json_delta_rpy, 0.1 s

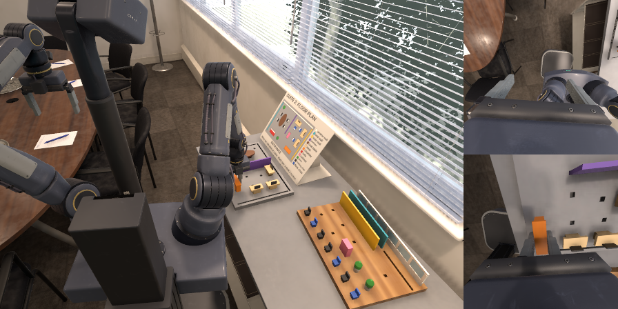R 360 -300 75, 0 -1 -100, 24 -97 1, 23. L 278 271 513, 0 0 -100, 0 -100 0, 110. Base. Camera -568 -225 958, 79 -5 -62, -8 -100 -2

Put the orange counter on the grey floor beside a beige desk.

{"right": {"position": {"x": 0.1, "y": 0.1, "z": -0.5}, "grip": 0.00}}
